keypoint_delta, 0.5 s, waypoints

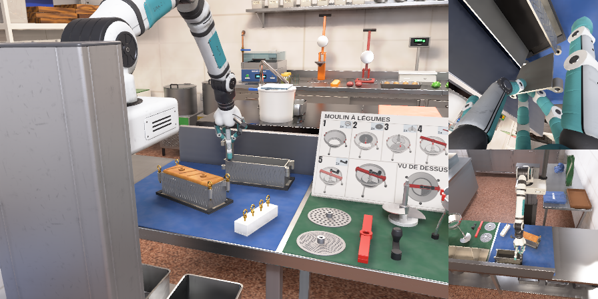R 14 399 1465, 8 92 38, -93 -6 35, 0, tips 0 -5 146, 100 -33 140, 6 7 146, -6 7 146, -90 -29 145. Base. Camera 552, -1 29 96, 100 2 0

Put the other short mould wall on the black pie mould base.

R499560501523501490480499507t500527478i500500500m484478480r516478480l500500500
